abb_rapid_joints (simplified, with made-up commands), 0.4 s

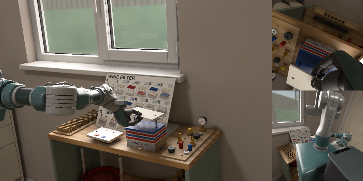R joints 101 72 -115 113 55 -44 -128, 605 -299 159, 98 10 -19, -19 -1 -98, 0, tips 15 39 124, 24 53 125, 7 52 125, -10 43 56, -22 42 51. Torso joints 623. Base. Camera -225 -1524 701, 54 80 -27, 82 -57 -7
MoveAbsJ [101.5,72.2,-114.8,112.8,54.8,-43.8,-127.8], v10, fine, tool0;
g_MoveTo 0.0;
Set_thumb [15.4,38.7,124.5];
Set_index [24.3,53.4,125.2];
Set_middle [6.6,52.3,125.3];
Set_ring [-10.3,42.8,55.9];
Set_little [-22.1,42.2,50.7];
Set_torso [623.4];
Set_base [0.0,0.0,0.0];

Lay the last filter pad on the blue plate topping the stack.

MoveAbsJ [99.7,71.0,-115.5,112.9,48.9,-45.6,-126.1], v40, fine, tool0;
g_MoveTo 0.5;
Set_thumb [16.3,52.4,119.6];
Set_index [22.8,47.7,123.1];
Set_middle [5.7,44.6,121.5];
Set_ring [-10.7,42.3,55.8];
Set_little [-21.6,41.7,51.0];
